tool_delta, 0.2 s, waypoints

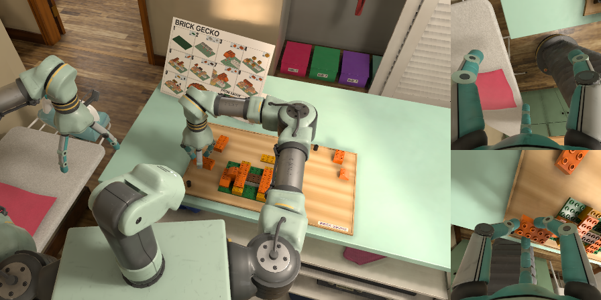R -71 885 722, 0 100 0, 91 0 -41, 30, tips 0 -20 146, 21 12 146, -21 12 146. L -371 735 635, 0 100 0, 100 0 7, 142, tips 0 82 147, 71 -41 147, -71 -41 147. Base. Camera 970, 1 76 65, 100 -2 0

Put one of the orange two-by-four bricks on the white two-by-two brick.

R520582498502497553485t500510496i484492492m516493493 L500500500 B500500500
